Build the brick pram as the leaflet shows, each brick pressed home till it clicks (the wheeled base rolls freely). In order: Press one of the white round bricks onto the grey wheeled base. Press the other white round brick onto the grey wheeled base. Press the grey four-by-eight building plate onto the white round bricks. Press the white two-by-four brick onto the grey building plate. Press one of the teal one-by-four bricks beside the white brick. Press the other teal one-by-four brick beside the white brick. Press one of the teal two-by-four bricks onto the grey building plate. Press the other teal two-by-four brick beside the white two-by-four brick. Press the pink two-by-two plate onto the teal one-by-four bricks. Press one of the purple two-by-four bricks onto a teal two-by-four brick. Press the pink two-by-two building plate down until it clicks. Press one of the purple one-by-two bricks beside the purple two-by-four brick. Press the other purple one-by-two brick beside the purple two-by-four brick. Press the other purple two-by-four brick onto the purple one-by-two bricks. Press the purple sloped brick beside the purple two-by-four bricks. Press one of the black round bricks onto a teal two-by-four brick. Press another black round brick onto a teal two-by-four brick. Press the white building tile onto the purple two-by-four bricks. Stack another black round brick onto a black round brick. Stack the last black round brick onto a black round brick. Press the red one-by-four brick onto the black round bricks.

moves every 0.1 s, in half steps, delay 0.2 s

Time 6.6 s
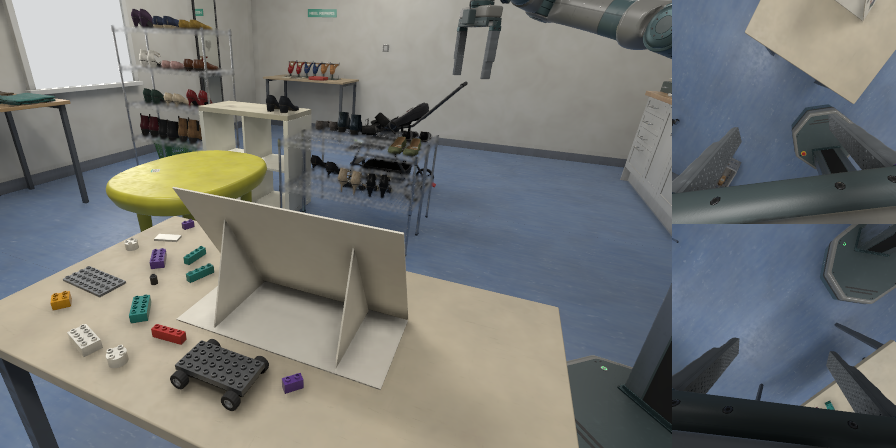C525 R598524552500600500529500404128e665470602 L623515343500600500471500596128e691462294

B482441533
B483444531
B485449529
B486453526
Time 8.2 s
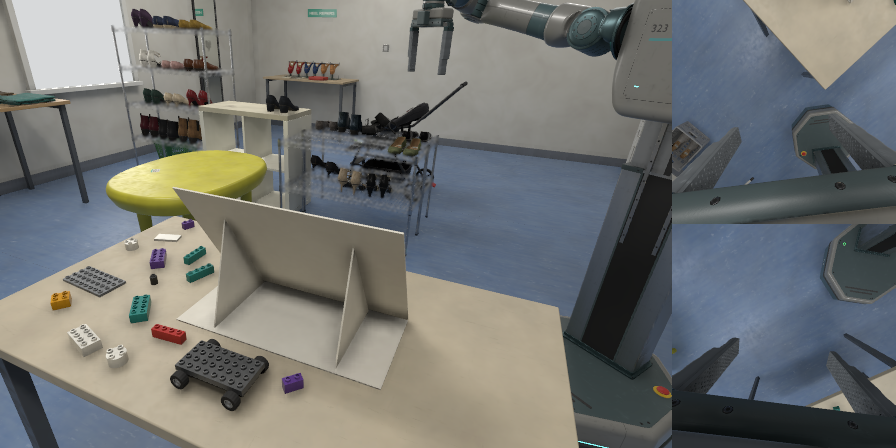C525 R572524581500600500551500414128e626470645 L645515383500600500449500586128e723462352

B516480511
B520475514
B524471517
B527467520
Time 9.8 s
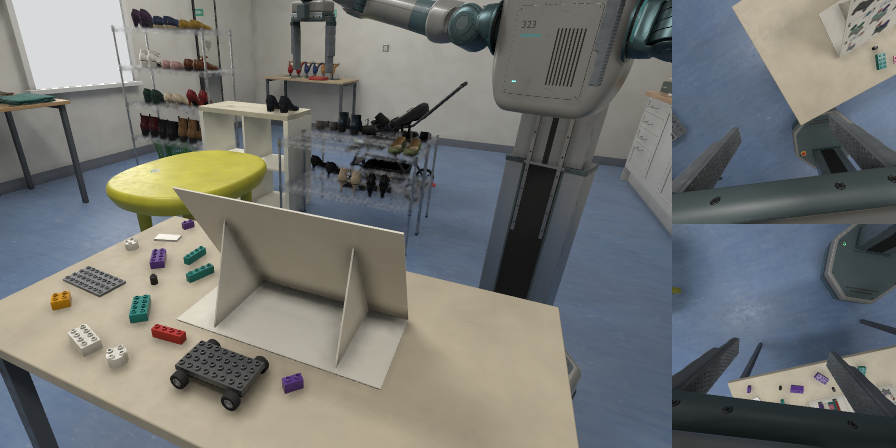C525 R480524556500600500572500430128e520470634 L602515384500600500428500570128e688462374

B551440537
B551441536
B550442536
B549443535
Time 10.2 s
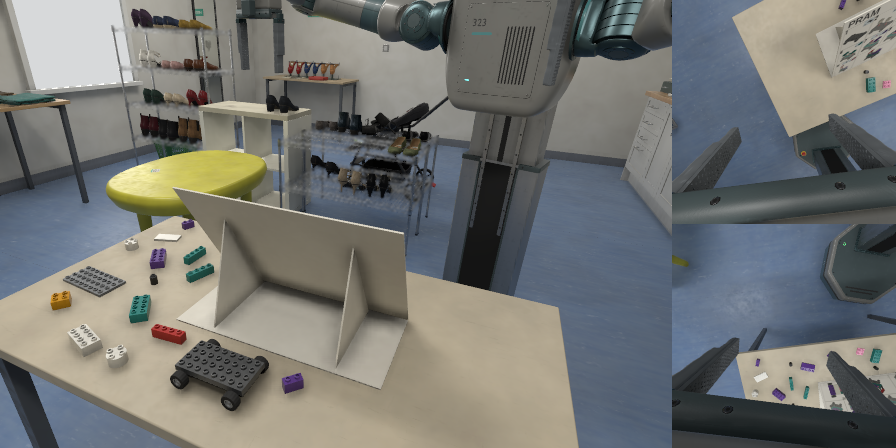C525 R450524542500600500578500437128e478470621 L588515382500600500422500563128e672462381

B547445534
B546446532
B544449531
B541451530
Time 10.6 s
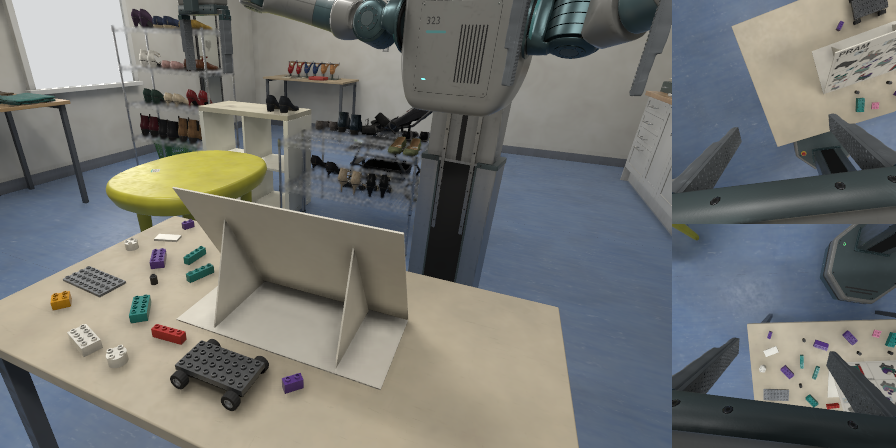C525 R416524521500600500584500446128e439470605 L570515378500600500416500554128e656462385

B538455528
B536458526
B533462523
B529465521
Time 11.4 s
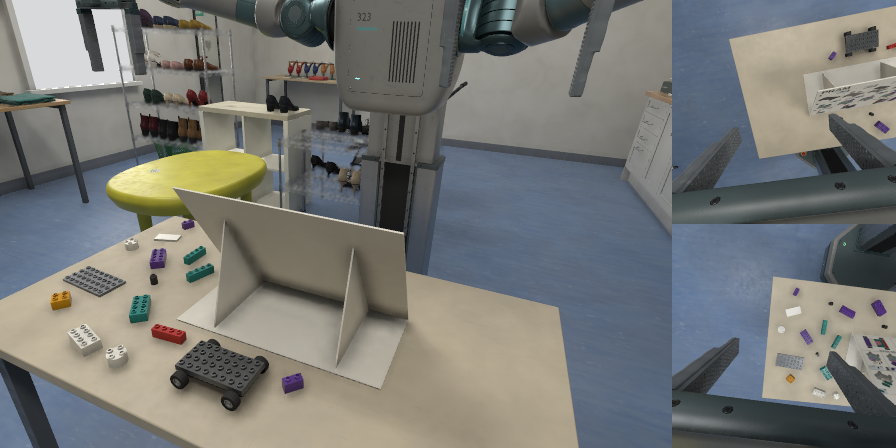C525 R376524490500600500591500458128e385471575 L549515369500600500409500542128e632462389

B510488508
B506493505
hold
hold
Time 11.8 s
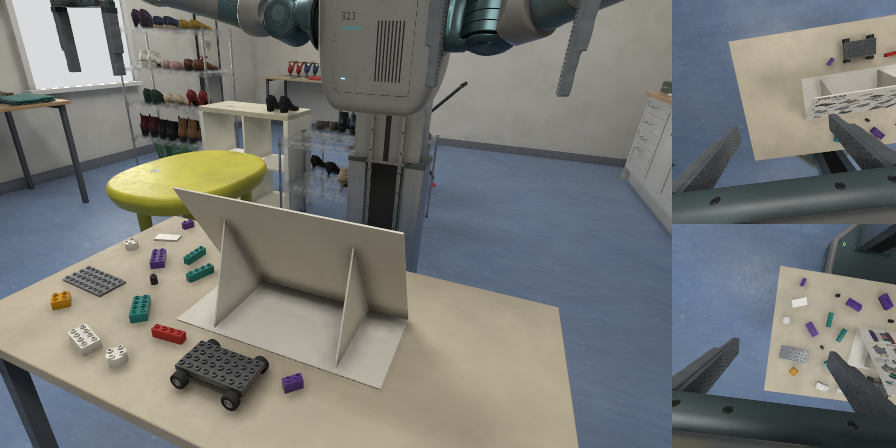C525 R369524483500600500592500461128e374471567 L545515367500600500408500539128e627462390

hold
hold
hold
hold
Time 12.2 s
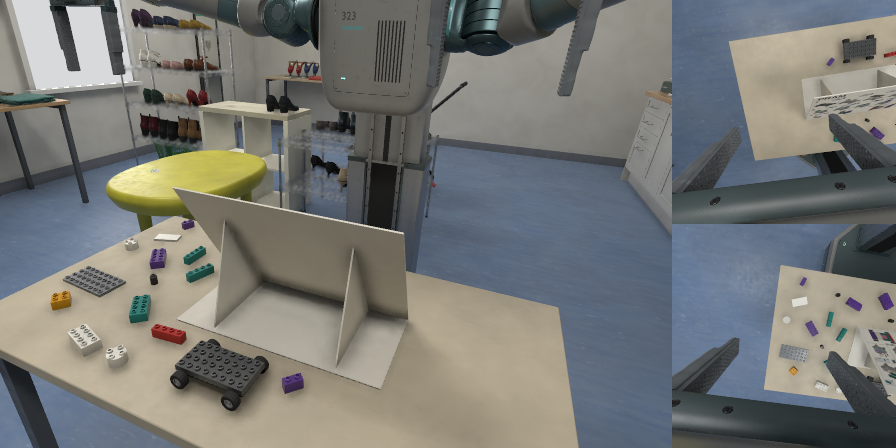C525 R369524483500600500592500461128e373471567 L546515368500600500408500539128e627462390

hold
hold
hold
R502502504
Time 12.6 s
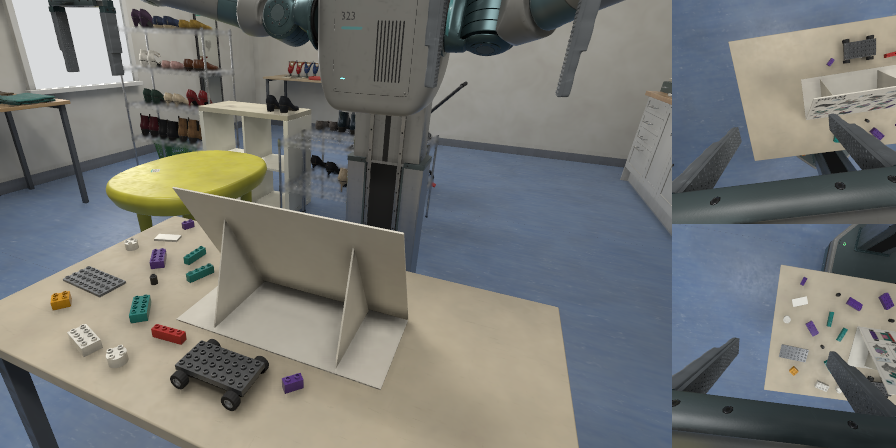C525 R368524483500600500592500461128e373471567 L545515367500600500408500539128e627462389

R496520500500502500500
R489548496500504500500e494522496
R480584492500506500500e490538494
R477622489500508500500e487558493
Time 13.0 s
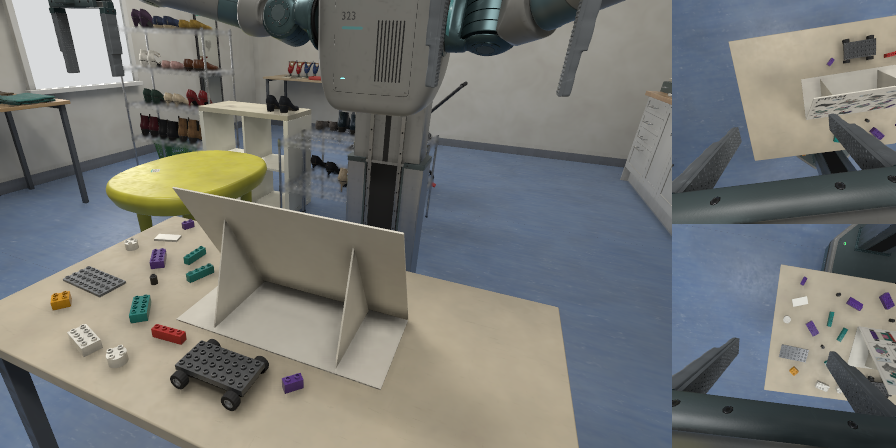C525 R368524483500600500592500461128e373471566 L546515368500600500408500539128e627462389

R477654489500508500500e486576489
R481680489e486592489
R493696490
R507704492
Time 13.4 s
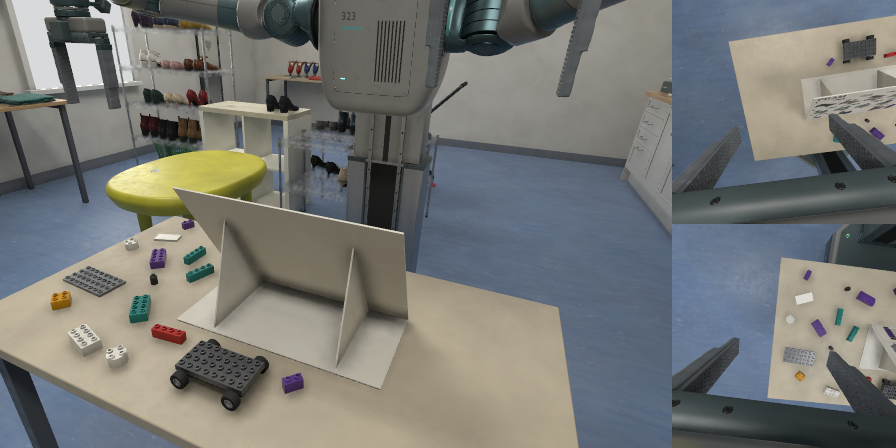C525 R364545480501600500590499457128e371479565 L546515367500600500408500539128e627462389

R521700494499498503500e495610480
R533686494499494503500e498604479
R540662495499492503500e501592479
R540632495498492501500e503576483
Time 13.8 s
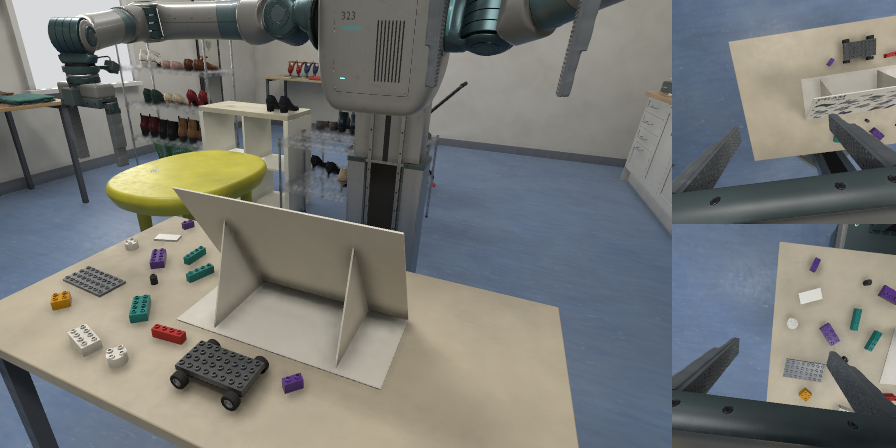C525 R365577479501600501590500457128e370495563 L545515367500600500408500539128e627462389

R535596498498494501500e503558485
R522558500e503536492
Re502520495
R507508501
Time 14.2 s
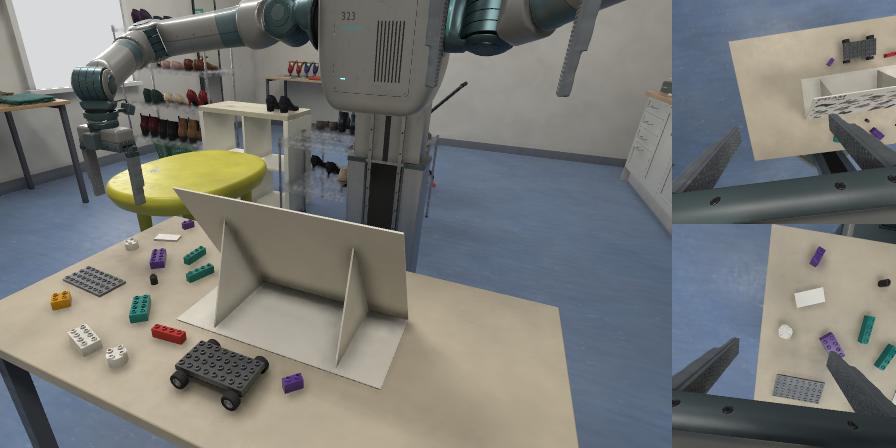C525 R370598478500600500592500460128e370507560 L546515367500600500408500539128e627462390

hold
hold
hold
hold
hold
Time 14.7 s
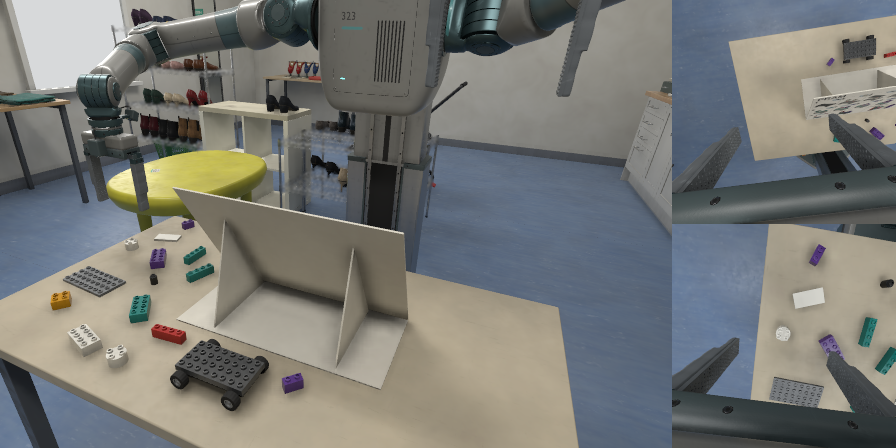C525 R371600478500600500592500461128e370509560 L546515367500600500408500539128e627462389

hold
R504494503
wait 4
R501526502500504500500
R499554503500508500460
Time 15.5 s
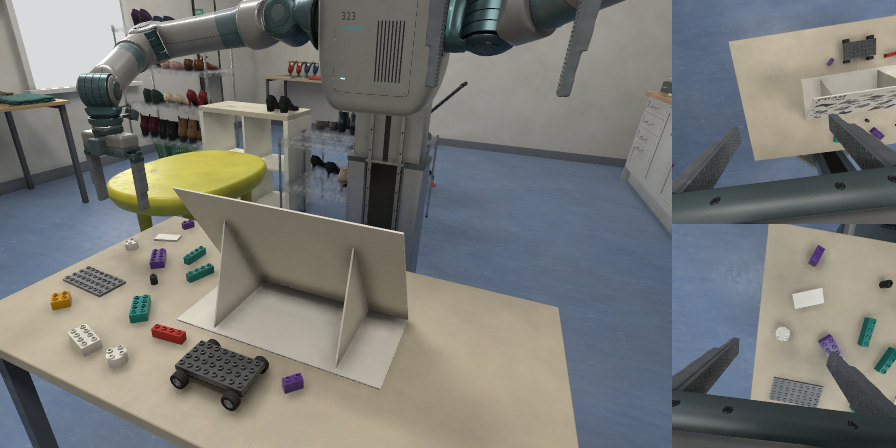C525 R371600478500600500592500461128e370509560 L546515367500600500408500539128e627462389

R500586504500512500460
R500598504500512500460
R501598502499510503463
R502588504
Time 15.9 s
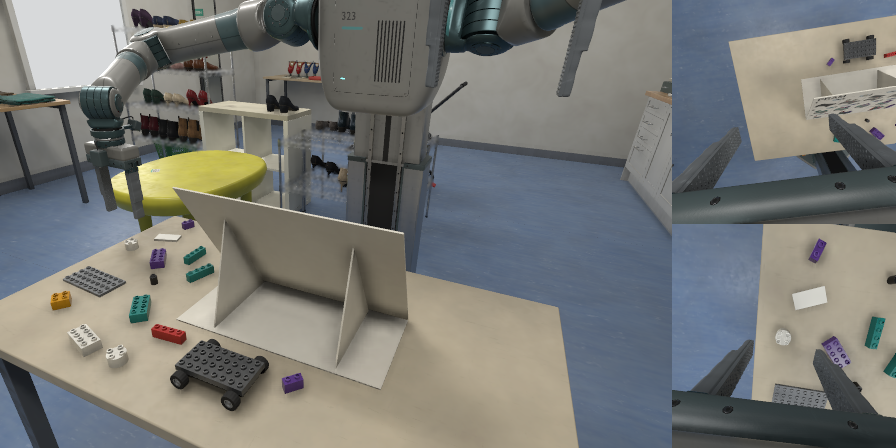C525 R371608478500600500590500457088e371513559 L546515367500600500408500539128e627462389

R503560501
hold
R503510501500500500500
hold
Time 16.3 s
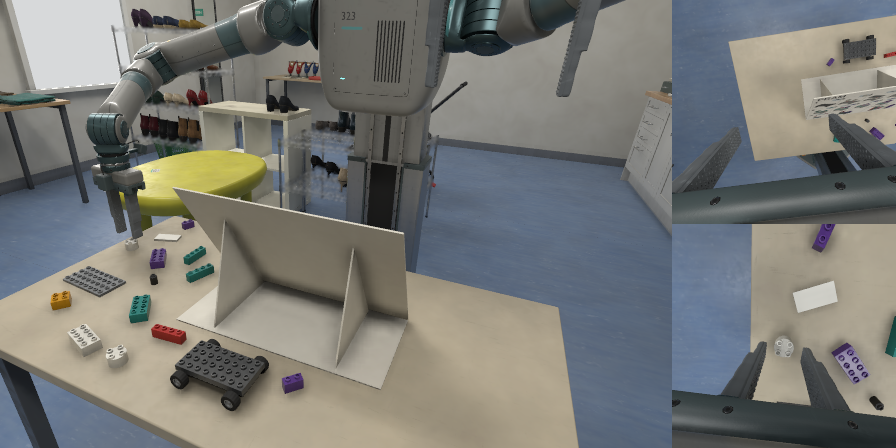C525 R371621479500600500589500454051e373522558 L546515367500600500408500539128e627462389

hold
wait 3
R502522499500502500500
R501544497
R503548496
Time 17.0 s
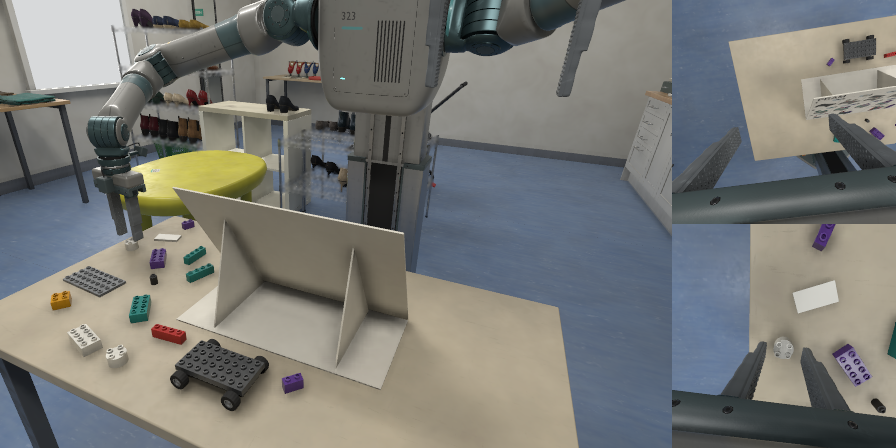C525 R371623479500600500589500454051e373524558 L546515367500600500408500539128e627462389

R501534497498502501500
hold
hold
R503498501500500500500
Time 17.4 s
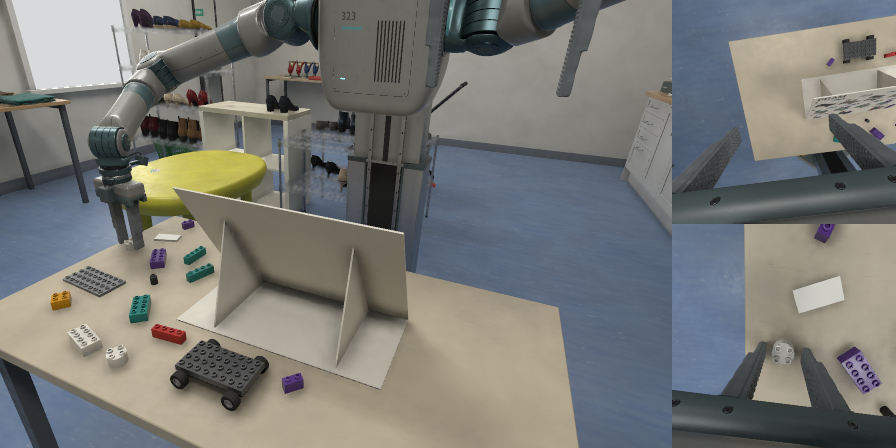C525 R371628478500600500588500453051e374528556 L546515367500600500408500539128e627462389

R503498501
R501498502500500500463
R501498502
hold
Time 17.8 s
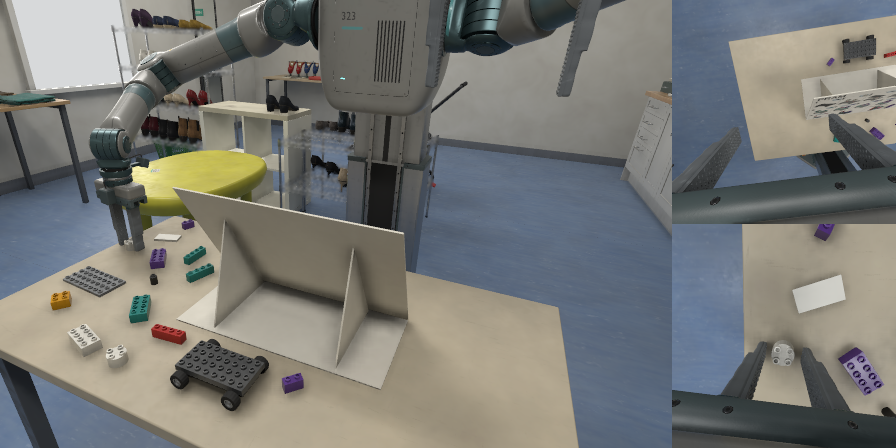C525 R371630478500600500588500453051e375529556 L546515368500600500408500539128e627462389

hold
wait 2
R512462483500494500500
R520430461500486500500
R536424426500474500500
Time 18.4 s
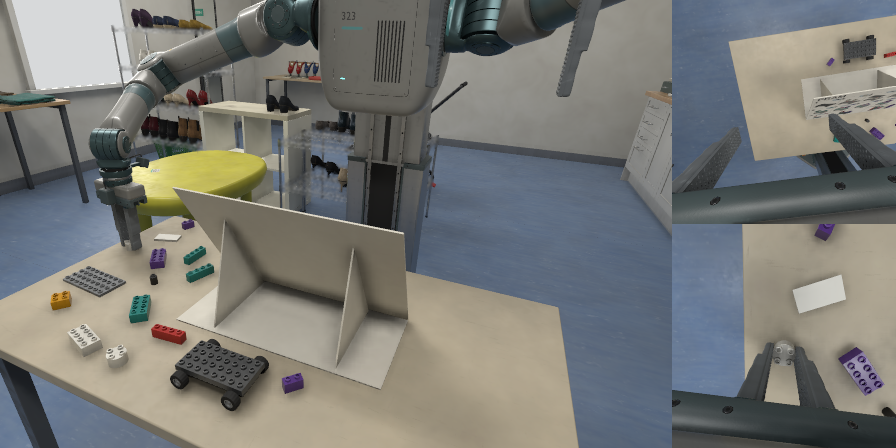C525 R371630478500600500588500452031e375529557 L546515367500600500408500539128e627462389

R551444398500464500500
R562470379500458500500
R564482369500454500500
R564488366500454500500
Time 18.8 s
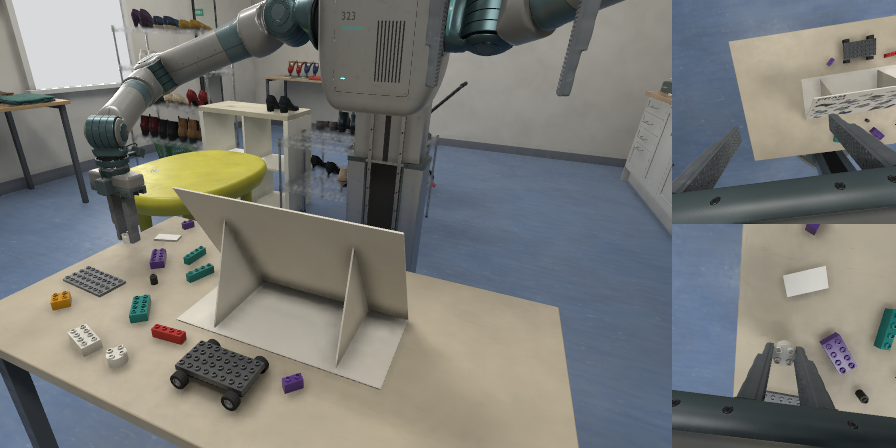C525 R375620469500600500593500462031e374531551 L546515368500600500408500539128e627462389

R566490365500454500500
R567492367498454501500
R567492367498454501500
R567492367498454501500
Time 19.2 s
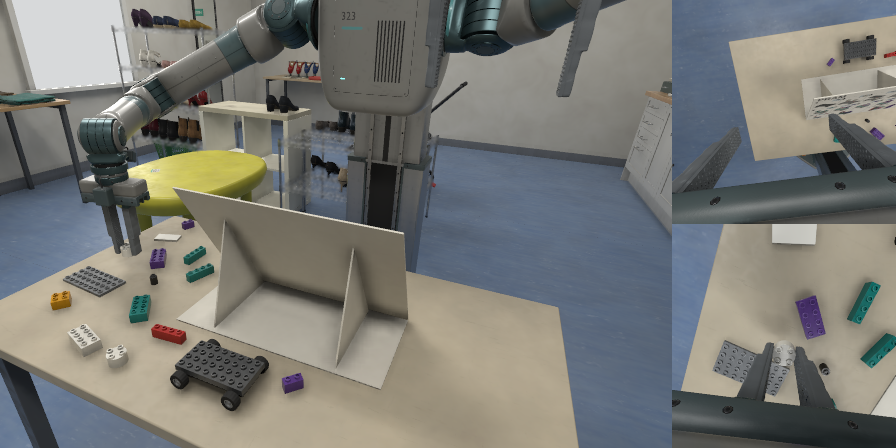C525 R385618448501600500599499487031e377543533 L546515367500600500408500539128e627462389

R567492367498454501500
R564492366498454501500
R565492368498454501500
R568490369498454501500
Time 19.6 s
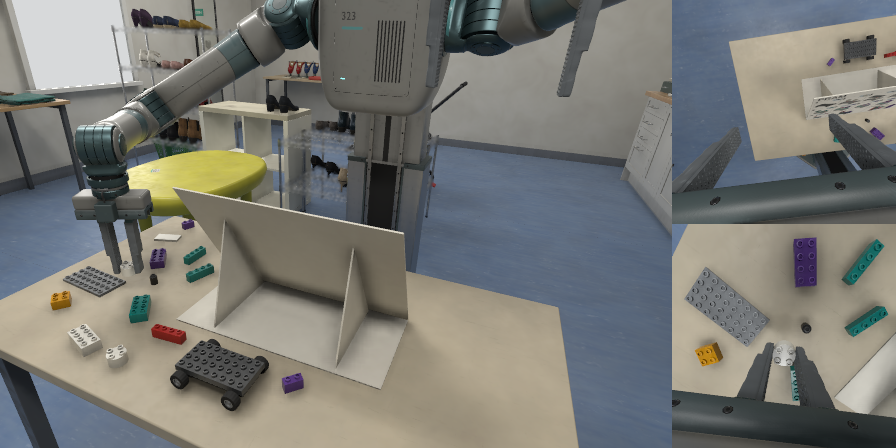C525 R396618427501600500599499512031e383550511 L546515367500600500408500539128e627462390

R573490371498452501500
R584490379498452501500
R596490389498452501500
R607488401498452501500
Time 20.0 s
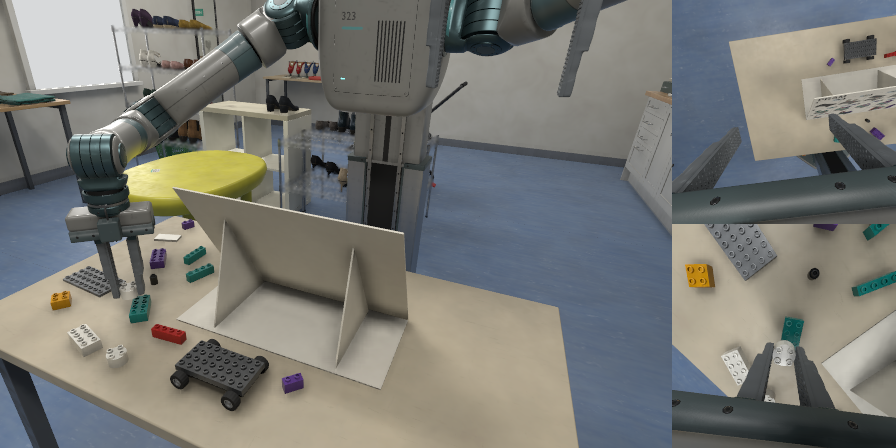C525 R407617406501600500593499537031e391551490 L546515367500600500408500539128e627462390

R617488412498452501500
R624488421500452500500
R630488429500452500500e575484406
R634488437500452500500
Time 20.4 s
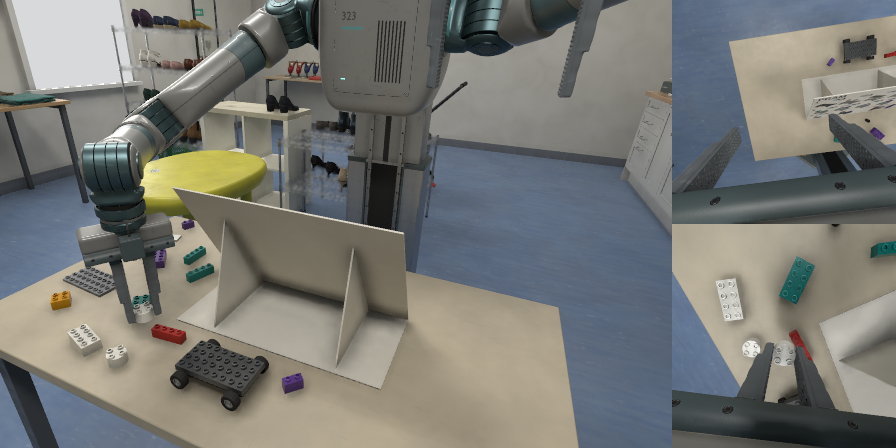C525 R423615389500600500580500560031e402550472 L546515367500600500408500539128e627462390

R636486440498452501500
R635488443498454501500
R631490445498456501500
R613510454499462498500
